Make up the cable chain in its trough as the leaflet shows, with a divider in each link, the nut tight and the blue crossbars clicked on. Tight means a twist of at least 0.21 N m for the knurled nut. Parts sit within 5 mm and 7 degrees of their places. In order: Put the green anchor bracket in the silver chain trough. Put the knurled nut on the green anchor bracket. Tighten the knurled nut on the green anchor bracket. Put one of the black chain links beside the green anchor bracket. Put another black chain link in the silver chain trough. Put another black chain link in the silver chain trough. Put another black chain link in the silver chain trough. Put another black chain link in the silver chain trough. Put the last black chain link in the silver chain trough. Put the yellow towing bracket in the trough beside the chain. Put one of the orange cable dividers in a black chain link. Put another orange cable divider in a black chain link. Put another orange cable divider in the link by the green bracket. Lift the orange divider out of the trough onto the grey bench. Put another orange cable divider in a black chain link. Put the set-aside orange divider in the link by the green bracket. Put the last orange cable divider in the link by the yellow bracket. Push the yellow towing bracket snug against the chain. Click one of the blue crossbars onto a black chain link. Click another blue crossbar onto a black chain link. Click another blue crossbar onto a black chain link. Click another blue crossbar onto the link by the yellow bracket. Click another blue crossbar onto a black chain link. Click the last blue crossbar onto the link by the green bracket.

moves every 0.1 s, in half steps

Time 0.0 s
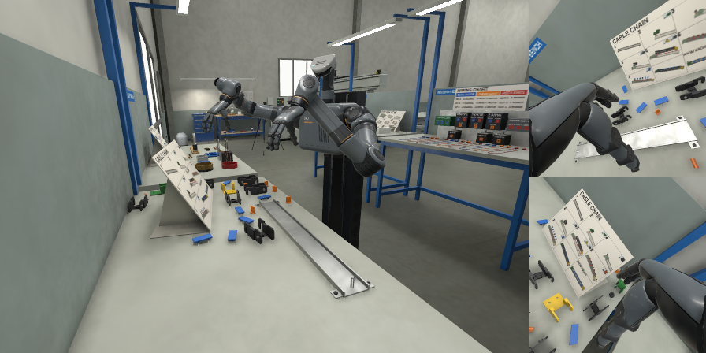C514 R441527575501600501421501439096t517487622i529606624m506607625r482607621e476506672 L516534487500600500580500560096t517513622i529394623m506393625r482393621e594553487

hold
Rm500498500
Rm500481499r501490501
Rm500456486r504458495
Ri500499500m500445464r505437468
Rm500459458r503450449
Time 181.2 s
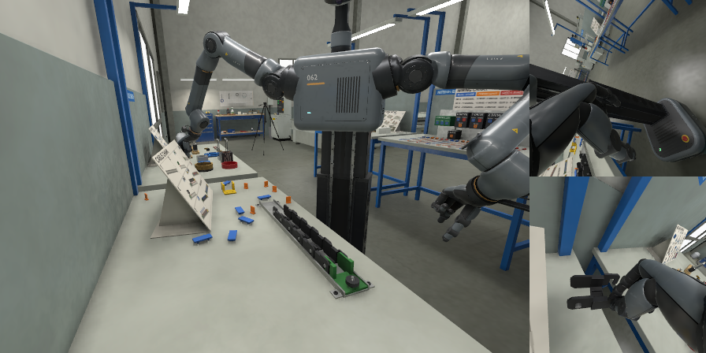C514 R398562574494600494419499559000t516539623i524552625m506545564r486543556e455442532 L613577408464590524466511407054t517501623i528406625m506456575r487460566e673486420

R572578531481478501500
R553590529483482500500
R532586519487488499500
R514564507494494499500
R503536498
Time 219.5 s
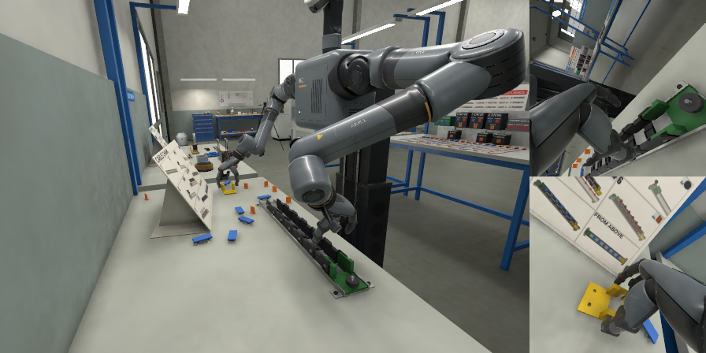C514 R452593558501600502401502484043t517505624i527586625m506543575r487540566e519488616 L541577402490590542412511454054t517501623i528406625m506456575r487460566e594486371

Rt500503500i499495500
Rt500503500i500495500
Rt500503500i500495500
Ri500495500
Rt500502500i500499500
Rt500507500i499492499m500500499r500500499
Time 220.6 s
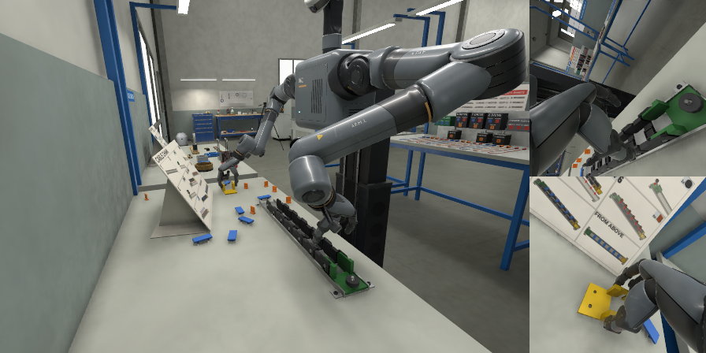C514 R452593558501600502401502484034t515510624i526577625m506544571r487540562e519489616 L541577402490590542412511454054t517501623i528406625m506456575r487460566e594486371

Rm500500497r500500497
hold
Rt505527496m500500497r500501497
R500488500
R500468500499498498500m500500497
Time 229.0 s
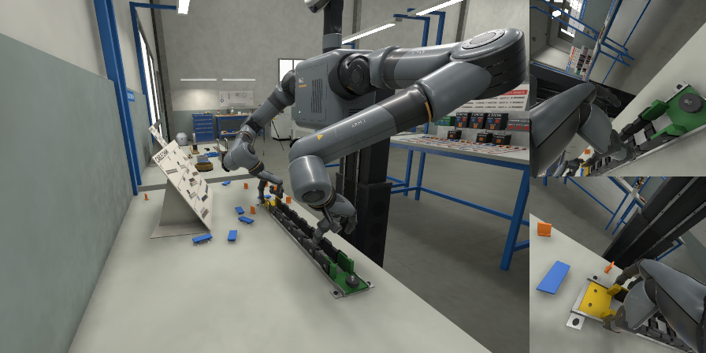C514 R505592499501600500599499517035t516510624i526577625m506545563r486543556e483525573 L541577402489590542412511454054t517501623i528406625m506456575r487460566e594486371

R500496500t500499500
R500472500t500499500i500501500
R500450500t500498500i500501500
R501462502t500497500i500503500
Rt501492500i501511500m500499505r500498504
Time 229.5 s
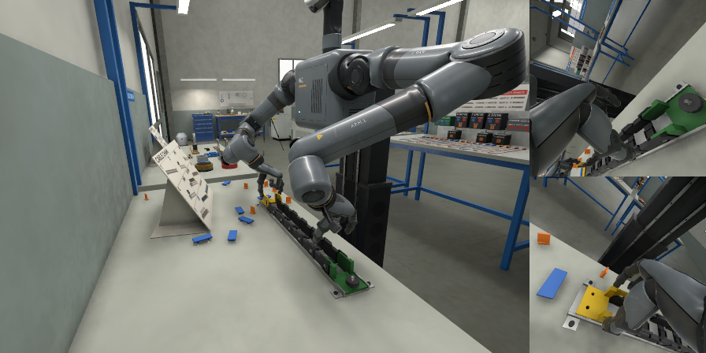C514 R505585499501600500599499517040t516506623i527580625m506545563r486543556e482523574 L541577402490590542412511454054t517501623i528406625m506456575r487460566e594486371

Rt500491500i501514500m500498507r500497506
Rt501494500i501510500m500500509r500498508
R500500500t500501500i500501500m500501507r500499507
R501494502497500502500t500508500i499490500
R504484502493500504500t500512500i499488500m500500502
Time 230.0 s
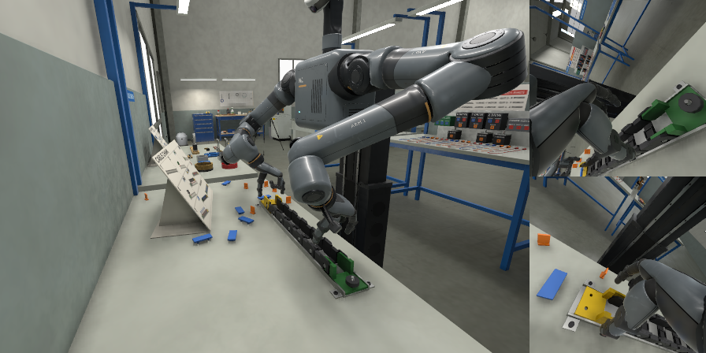C514 R505584499501600499599500517049t517501624i527589625m506544574r487540566e482522575 L541577402490590542412511454054t517501623i528406625m506456575r487460566e594486371

R503480522482508512500t500512500i499488500
R499482552467518522500t500511500i499495500
R493486582466530525500t500503500i499495500
R484492605476538518500t500502500i499496500
R481496612487546506500t500501500
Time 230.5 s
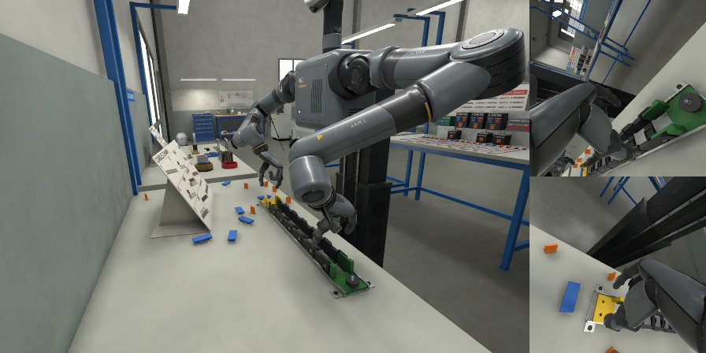C514 R503580515481596479598518493030t516513624i526577625m506544575r487540566e496502603 L541577402490590542412511454054t517501623i528406625m506456575r487460566e594486371

R484496612497552495500t500503500
R495494607508556483500t501500500i500498500
R509494603515560473500t501507500i500492499m500500499r500500499
R521504585515554468500t500502500i500501500m500500501r500500501
R532516561513544469500i500503500m500500501
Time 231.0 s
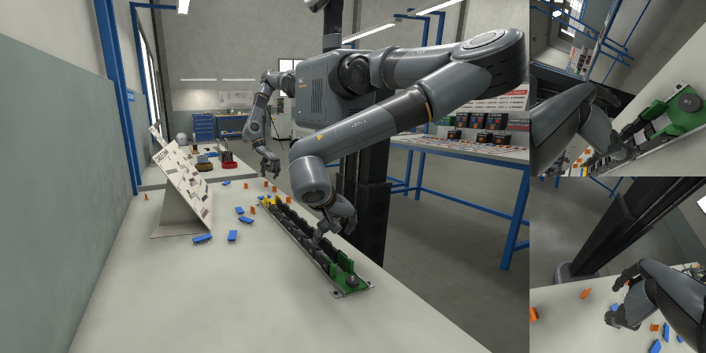C514 R504578543490599496583506445022t517518624i526571625m506544574r487540566e508468611 L541577402490590542412511454054t517501623i528406625m506456575r487460566e594486371

R529522536509530477500r500500501
R516524516505514489500i500501500
R507518503502504496500
R502508499
hold
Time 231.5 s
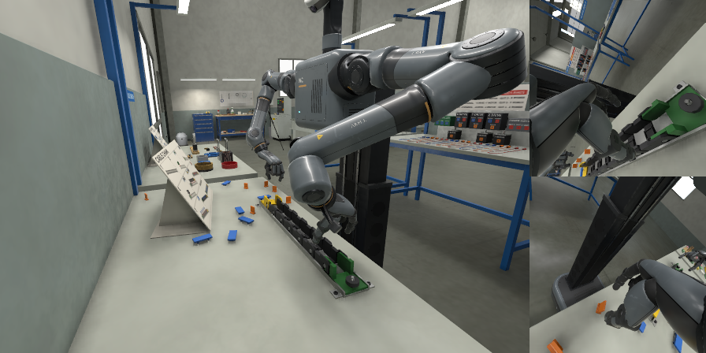C514 R508583548500600501575501433026t517517624i526575625m506544575r487540567e509470612 L541577402490590542412511454054t517501623i528406625m506456575r487460566e594486371

hold
R500502500t500501500
R498518501m500500499
R499536503t500508499i499493499r500500499
R499540503t500502500i500498500
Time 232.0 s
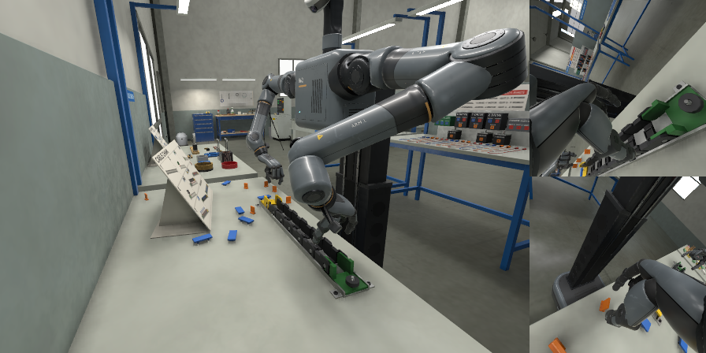C514 R508589549500600501575501434020t517521623i526572624m506544575r487540567e510475613 L541577402489590542412511454054t517501623i528406625m506456575r487460566e594486371

R498534501t500504500i500496500
R500524500t501513498i499488498m500500498r500501498
R500514500t500503500i500497500m500501500r500501500
Rt500496501i501503501m500500501r500500501
Ri501507501
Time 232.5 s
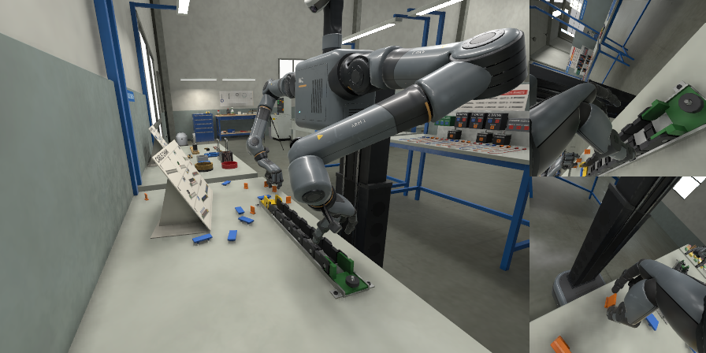C514 R508593549500600501575501434016t517524624i526569625m506544575r487540566e510481613 L541577402490590542412511454054t517501623i528406625m506456575r487460566e594486371

hold
hold
Rt500506499i500497500
Rt500508499i500496500
Ri500496500
Rt500504500i500495500
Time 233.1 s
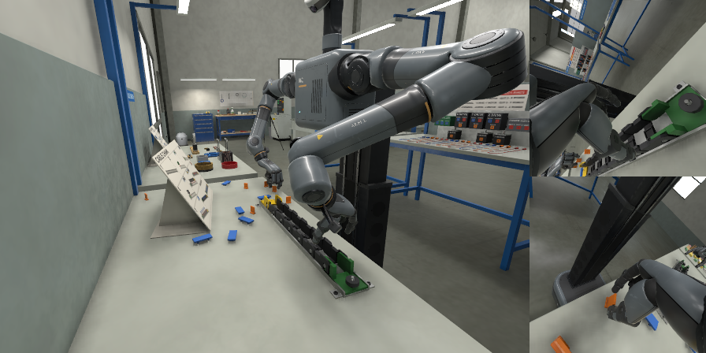C514 R508593549500600501575501434012t517527623i525568625m506544575r487540567e510481613 L541577402490590542412511454054t517501623i528406625m506456575r487460566e594486371

Ri500496500
Rt500502500i500495500
Rt500499500i500499500
Rt500503499i500497499m500500499r500500499
Rt501508498i500493498m500500497r500500497
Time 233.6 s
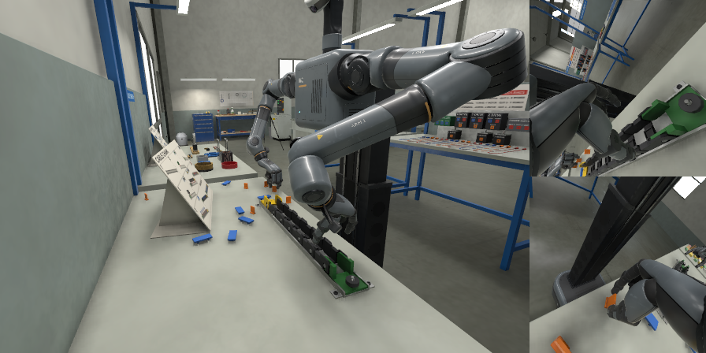C514 R508593549500600501575501434008t517529623i525564625m506544575r487540567e510481613 L541577402490590542412511454054t517501623i528406625m506456575r487460566e594486371

Rt501510497i499491497
Rm500500497r500500497
Rt501509498i499491497m500500497r500500497
Rt502509498m500500497r500500497
R500496500t502508499i499492498m500500497r500500497
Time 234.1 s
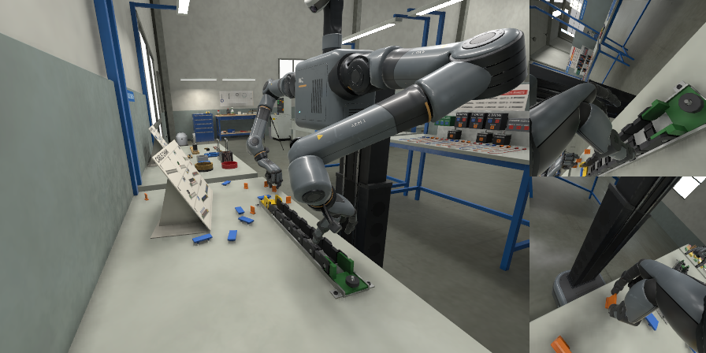C514 R508593549500600501575501434006t516531623i525563624m506544570r487540562e510481613 L541577402490590542412511454054t517501623i528406625m506456575r487460566e594486371

R500480500499502498500t502506499i499494498m500500497r500500497
R503460498497506495500t502505499m500500497
R508446487487522477500t502504499i500495499m500500497r500501498
R513442472476538458500i500496499m500501498
R517452454469552451500m500501500r500501500
